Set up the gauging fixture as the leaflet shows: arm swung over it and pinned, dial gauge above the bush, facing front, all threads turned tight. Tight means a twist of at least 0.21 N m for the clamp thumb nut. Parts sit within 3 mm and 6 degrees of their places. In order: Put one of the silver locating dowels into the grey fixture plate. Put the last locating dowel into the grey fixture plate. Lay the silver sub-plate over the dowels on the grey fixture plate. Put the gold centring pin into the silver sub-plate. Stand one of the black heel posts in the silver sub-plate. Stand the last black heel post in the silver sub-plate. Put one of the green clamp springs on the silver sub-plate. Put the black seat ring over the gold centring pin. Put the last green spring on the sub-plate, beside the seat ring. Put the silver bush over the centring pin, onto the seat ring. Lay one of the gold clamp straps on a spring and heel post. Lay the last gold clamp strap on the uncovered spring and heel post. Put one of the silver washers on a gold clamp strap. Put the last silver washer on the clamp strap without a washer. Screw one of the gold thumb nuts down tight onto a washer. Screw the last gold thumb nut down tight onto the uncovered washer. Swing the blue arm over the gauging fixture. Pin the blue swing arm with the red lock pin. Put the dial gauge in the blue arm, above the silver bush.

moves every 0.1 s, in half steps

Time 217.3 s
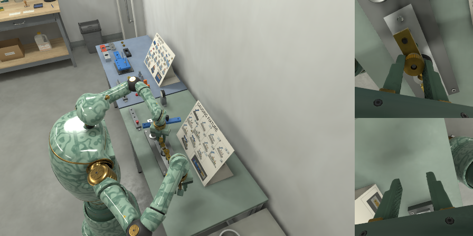C545 R498762388500600501403500474038e460730331 L470785484500600501594500465027e430724544

L499500502500610500500
L499500502500610500500
L499500502499610497500
L499500502498608499500
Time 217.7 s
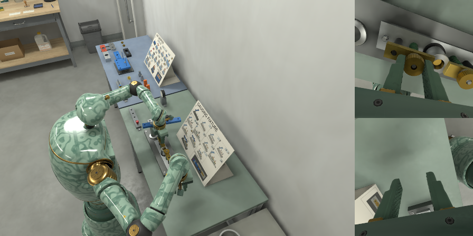C545 R498762388500600501403500474038e460730331 L470785484500600501539501408027e431733544

L499500502498608499500
L499500502498610499500
L499500502498610499500
L499500502498610499500
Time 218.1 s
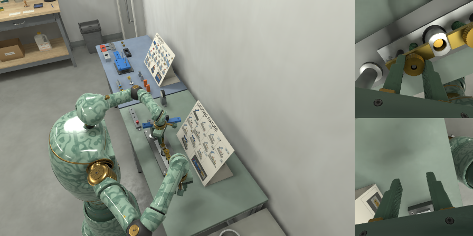C545 R498762388500600501403500474038e460730331 L470785484500600501460501408027e431741544

L499500502498610499500
L499500502498600499500
L499500502498564499500
L499500502498524499500
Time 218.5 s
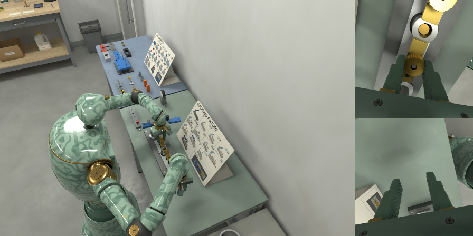C545 R498762388500600501403500474038e460730331 L470785484500600501412501453027e431748542

hold
hold
L499500502500500500500
hold
hold
